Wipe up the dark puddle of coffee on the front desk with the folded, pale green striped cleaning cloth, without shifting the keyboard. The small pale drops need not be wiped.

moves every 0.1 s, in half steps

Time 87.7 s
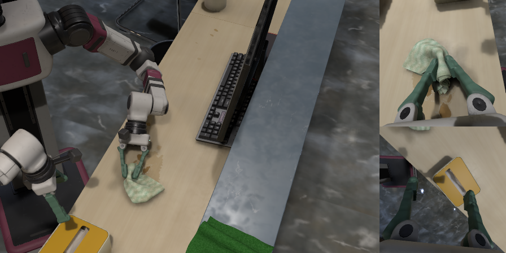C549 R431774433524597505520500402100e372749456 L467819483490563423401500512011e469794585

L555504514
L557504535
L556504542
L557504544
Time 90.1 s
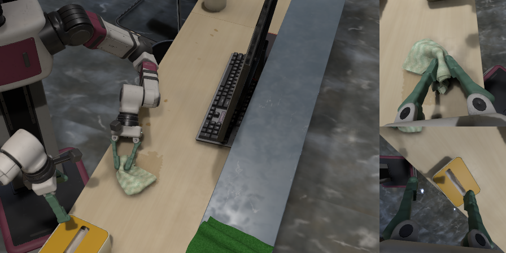C549 R431774433524597505520500402100e372749456 L460819490491563423401500512011e467792592

L549504498
L557504522
L558504537
L556504542
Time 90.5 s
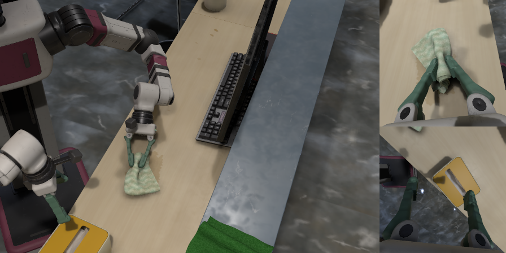C549 R431774433524597505520501402100e372749456 L470819494490563423401499512011e473784596

L554504543
L554504543
L556504542
L556504542
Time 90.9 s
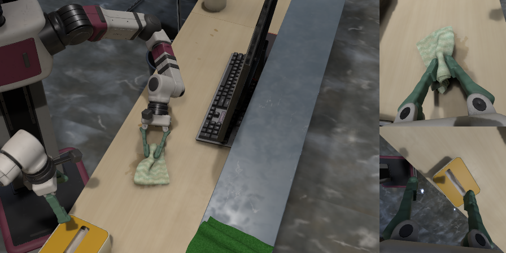C549 R432774433524597505520501402100e372749456 L482819504490563423401499512011e474775603

L553504541
L550504538
L547504535
L531504522
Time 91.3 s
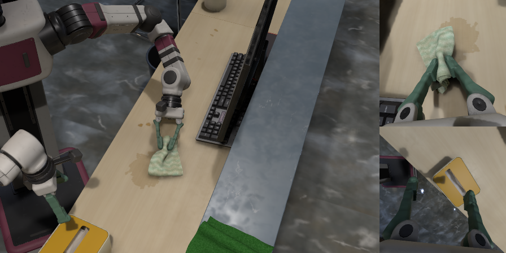C549 R431774433524597505520501402100e372749456 L492819511490563423401499512011e475769606

hold
hold
L505502502
hold
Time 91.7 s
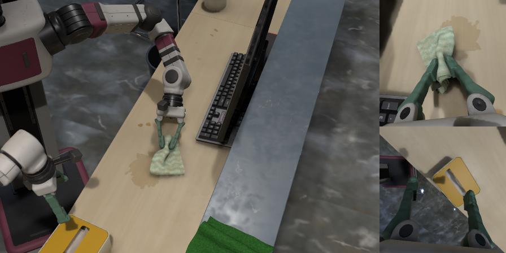C549 R431774433524597505520500402100e372749456 L492819512491563423401500512011e475768607

hold
L510472494
L520444485502498499500
L527444476500488500500
